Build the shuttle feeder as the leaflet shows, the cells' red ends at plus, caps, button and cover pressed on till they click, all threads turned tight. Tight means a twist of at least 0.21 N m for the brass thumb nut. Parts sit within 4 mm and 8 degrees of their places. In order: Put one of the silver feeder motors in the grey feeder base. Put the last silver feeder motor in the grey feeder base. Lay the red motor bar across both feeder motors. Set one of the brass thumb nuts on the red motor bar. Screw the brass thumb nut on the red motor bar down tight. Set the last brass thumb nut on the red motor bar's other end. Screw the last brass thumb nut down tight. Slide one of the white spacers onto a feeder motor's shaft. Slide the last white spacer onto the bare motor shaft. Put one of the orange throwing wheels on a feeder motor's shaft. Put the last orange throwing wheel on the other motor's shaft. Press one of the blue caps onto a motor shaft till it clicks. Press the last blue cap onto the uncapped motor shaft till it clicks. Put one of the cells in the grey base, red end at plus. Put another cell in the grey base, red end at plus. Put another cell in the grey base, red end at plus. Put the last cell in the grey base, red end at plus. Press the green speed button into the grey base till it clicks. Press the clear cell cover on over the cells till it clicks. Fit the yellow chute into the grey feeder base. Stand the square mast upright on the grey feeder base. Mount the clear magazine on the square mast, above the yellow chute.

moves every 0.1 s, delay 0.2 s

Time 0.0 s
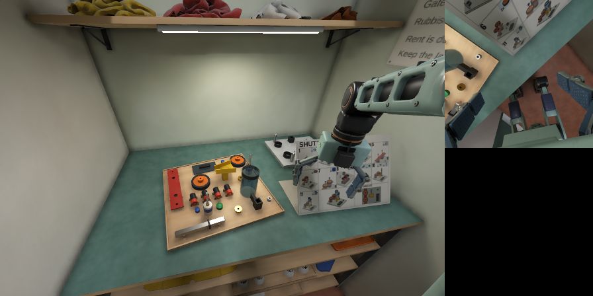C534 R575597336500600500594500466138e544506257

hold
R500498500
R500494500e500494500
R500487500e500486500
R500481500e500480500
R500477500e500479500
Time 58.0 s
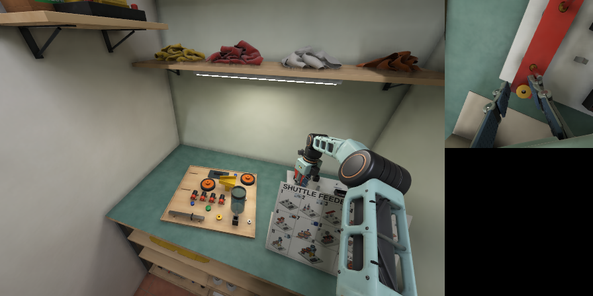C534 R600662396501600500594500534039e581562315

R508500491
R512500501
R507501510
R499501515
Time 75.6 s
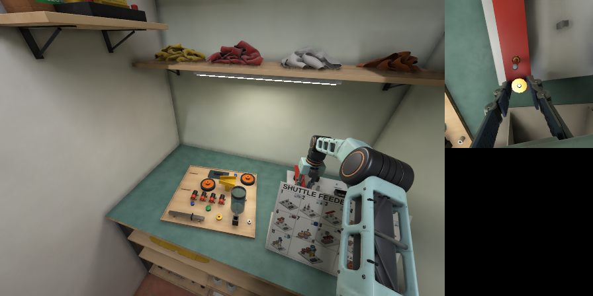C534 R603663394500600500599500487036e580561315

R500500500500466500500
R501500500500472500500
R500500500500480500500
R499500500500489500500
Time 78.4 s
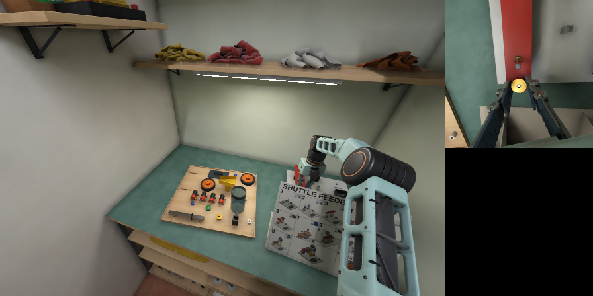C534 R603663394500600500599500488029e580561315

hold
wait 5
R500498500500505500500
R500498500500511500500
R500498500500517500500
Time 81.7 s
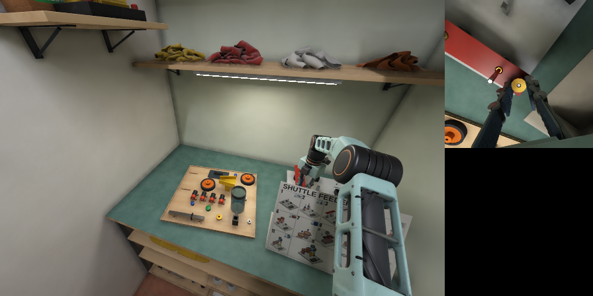C534 R603663394500600499551499414027e575560317

hold
hold
R500501500
hold
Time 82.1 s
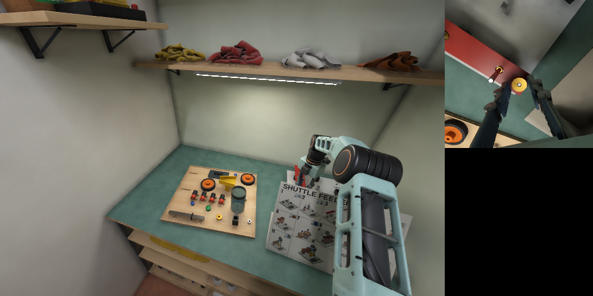C534 R603662394500600499550499414037e575560317

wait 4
R501501500
hold
hold
hold
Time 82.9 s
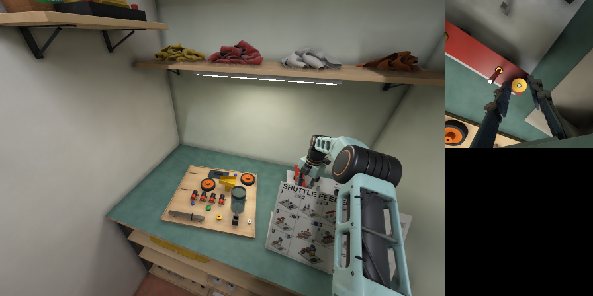C534 R603663394500600499550499413037e575560317

R499491500
R499481500
R496470500
R492462501
R482458502501497499500
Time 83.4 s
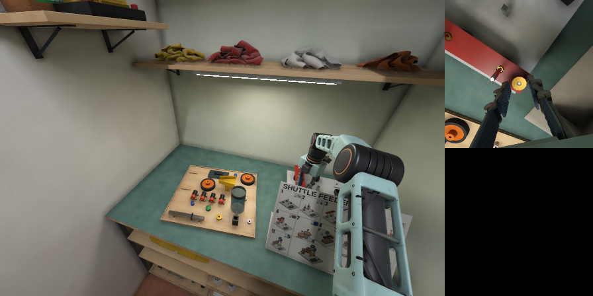C534 R603659394500600499550499413037e575558317

R472459502502494497500
R462465501503491495500
R456472500504490494500
R451479498505489494500
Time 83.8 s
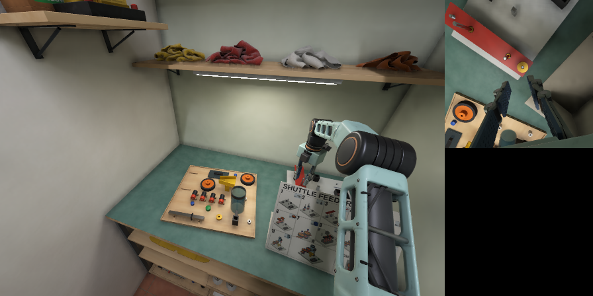C534 R595642395502600501554500416037e569547313

R450485496505488494503
R449490494506487493500
R449493492506486493504e476475479
R448494490507486494500
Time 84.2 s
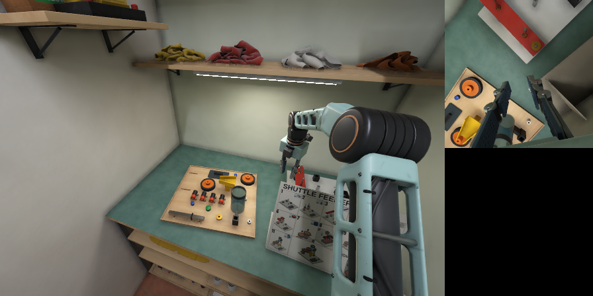C534 R574632394511599510567500426038e556532305

R448497489508486495500
R448499488508485495500
R449501487508485495504
R449504485508485495500
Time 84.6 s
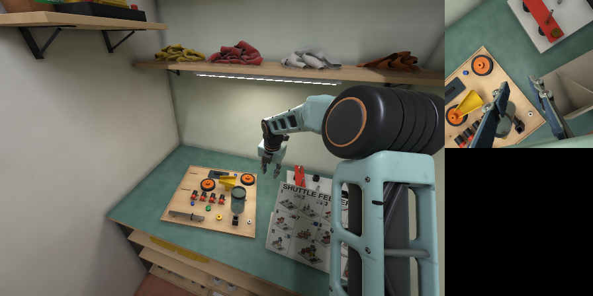C534 R555630391517596522580500440042e545522296

R451506483509486496500
R450509481509486497500
R452512481509486497500
R455517481509487498500
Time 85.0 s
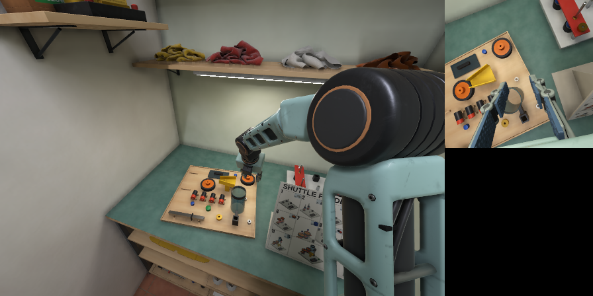C534 R529631384517590541592500462046e534516287

R459520481508488498500
R468520483506491499500e467505493
R476520487504493500500
R483519490503494500500e481507502
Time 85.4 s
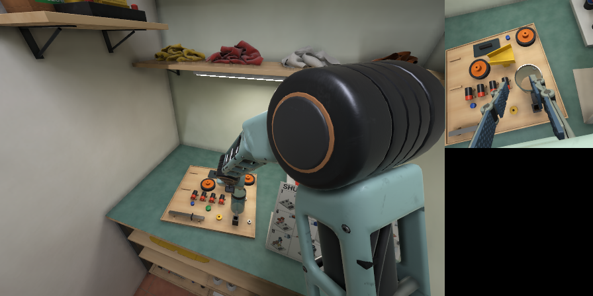C534 R510638376511583555598500481046e520515281

R484524489504494499500e493509512
R484532489505494499500e504514527
R483540491504494500500e505521538
R487542494503496501500e507526542
